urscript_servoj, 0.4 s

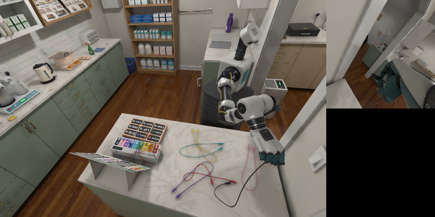R joints 72 58 74 30 -92 5, 468 -685 1320, 31 -14 -94, 79 -52 33, 0, tips 17 37 106, 19 53 108, 7 45 63, -10 43 56, -22 42 51. Torso joints 366. Base. Camera 432 -1135 1898, -57 46 -68, 69 72 -9
servoj([1.2484, 1.0055, 1.2896, 0.5272, -1.6018, 0.0927])
rq_move(255)
set_thumb([0.017, 0.037, 0.106])
set_index([0.019, 0.053, 0.108])
set_middle([0.007, 0.045, 0.063])
set_ring([-0.010, 0.043, 0.056])
set_little([-0.022, 0.042, 0.051])
set_torso([0.366])
set_base([0.000, 0.000, 0.0000])

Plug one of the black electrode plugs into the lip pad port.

servoj([1.4546, 1.0149, 1.3751, 0.5745, -1.6814, -0.0508])
set_thumb([0.018, 0.043, 0.103])
set_index([0.020, 0.047, 0.104])
set_ring([-0.010, 0.044, 0.056])
set_little([-0.021, 0.041, 0.051])
set_base([0.000, 0.000, 0.0001])
